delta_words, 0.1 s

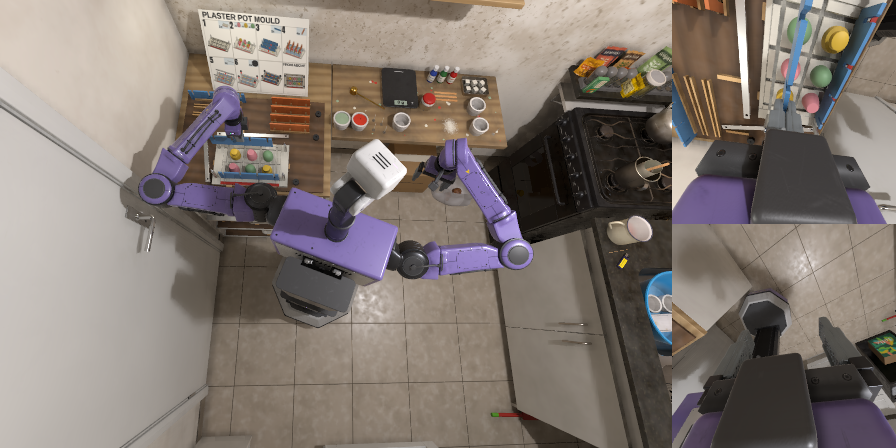R 426 964 440, 0 100 0, 94 0 -35, 94. L -263 1037 622, -1 100 1, 0 1 -100, 5. Base. Camera 1193, 9 96 27, 100 -10 0

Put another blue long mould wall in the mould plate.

R right 0 tipaway 0 L right 24 down 45 near 39 tipnear 1 close 5 B500500500
